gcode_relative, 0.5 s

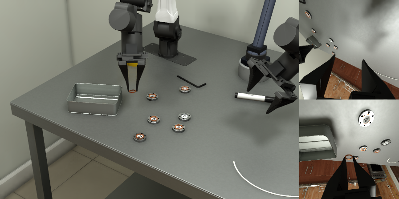R 396 -157 72, 39 34 -86, -67 74 -1, 20. L 262 163 98, 45 -45 -77, 21 89 -40, 75. Camera 1264 657 771, -64 -56 -53, -65 76 0

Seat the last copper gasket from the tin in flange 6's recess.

T1 G91 G1 X-41.6 Y99.2 Z-24.1 A2.2 B-2.1 C3.1 S10.2
T2 G91 G1 X0.0 Y0.1 Z0.0
